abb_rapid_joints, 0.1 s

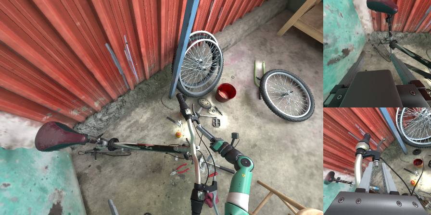R joints 53 -19 97 -110 63 -41, 309 -271 634, 90 21 -39, -16 -67 -72, 25. L joints 25 -54 135 -2 -31 2, 163 279 674, 68 33 -66, 44 -90 0, 80. Torso joints 196. Base. Camera 251 -23 1326, 33 -15 -93, -41 -91 0
T_ROB_R: MoveAbsJ [53.3,-19.4,96.6,-109.6,63.5,-41.4], vmax, fine, tool0;
T_ROB_R: g_MoveTo 24.6;
T_ROB_L: MoveAbsJ [25.0,-54.4,134.5,-1.5,-31.4,1.8], vmax, fine, tool0;
T_ROB_L: g_MoveTo 80.0;
Set_torso [195.6];
Set_base [0.0,0.0,0.0];

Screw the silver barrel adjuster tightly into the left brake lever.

T_ROB_R: MoveAbsJ [32.1,-27.4,110.3,-135.0,36.5,-44.2], vmax, fine, tool0;
T_ROB_L: MoveAbsJ [25.0,-54.4,134.6,-1.3,-31.4,1.5], vmax, fine, tool0;
Set_base [-0.2,-0.1,0.0];
